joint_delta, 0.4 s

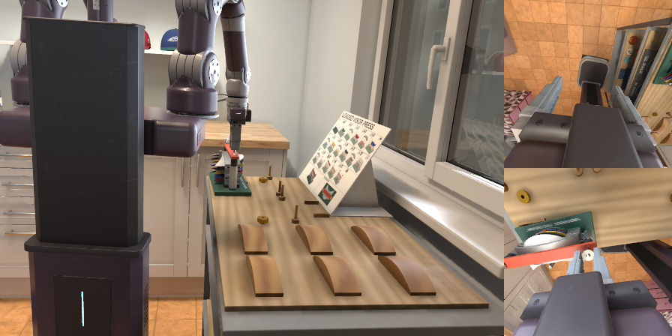R joints 19 5 49 102 -1 23 63, 348 -289 175, 0 -1 -100, -99 -16 0, 23. L joints -10 10 17 111 0 42 10, 393 131 289, 0 0 -100, 0 -100 0, 94. Torso joints 848. Base. Camera -1091 -337 455, 97 -1 -24, 1 -100 6

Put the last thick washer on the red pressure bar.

R501503503499500494499478 L500499500500500500501500 B500500500
